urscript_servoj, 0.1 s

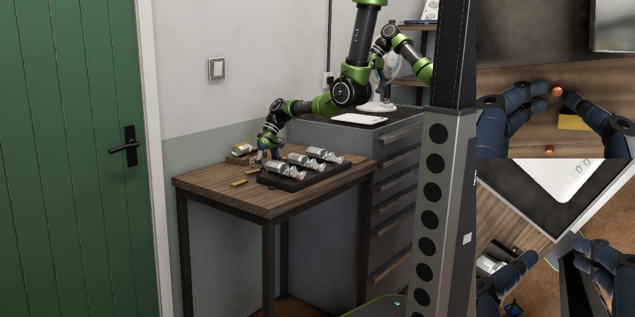R joints 7 -7 132 37 -103 131, 408 -197 285, 0 0 -100, -52 -85 0, 39, tips 0 -29 145, 12 28 146, -12 28 146. L joints 3 3 75 -41 -80 -84, 466 314 16, 0 0 -100, -3 100 0, 16, tips 0 17 145, 12 -16 146, -12 -16 146. Torso joints 825. Base. Camera -891 1354 558, 80 -53 -28, -56 -83 -2
servoj([0.1256, -0.1212, 2.3122, 0.6479, -1.8022, 2.2785]) # right
rq_move(176) # right
set_thumb([0.000, -0.029, 0.145]) # right
set_index([0.012, 0.028, 0.146]) # right
set_middle([-0.012, 0.028, 0.146]) # right
servoj([0.0573, 0.0555, 1.3149, -0.7143, -1.3958, -1.4578]) # left
rq_move(222) # left
set_thumb([0.000, 0.017, 0.145]) # left
set_index([0.012, -0.016, 0.146]) # left
set_middle([-0.012, -0.016, 0.146]) # left
set_torso([0.825])
set_base([0.000, 0.000, 0.0000])

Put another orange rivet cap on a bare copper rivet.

servoj([0.1249, -0.1201, 2.3120, 0.6475, -1.8027, 2.2796]) # right
set_index([0.012, 0.027, 0.147]) # right
set_middle([-0.012, 0.027, 0.146]) # right
servoj([0.0574, 0.0562, 1.3106, -0.7138, -1.3930, -1.4551]) # left
rq_move(238) # left
set_thumb([0.000, 0.013, 0.145]) # left
set_index([0.012, -0.012, 0.146]) # left
set_middle([-0.012, -0.012, 0.146]) # left
set_base([0.000, 0.000, -0.0003])
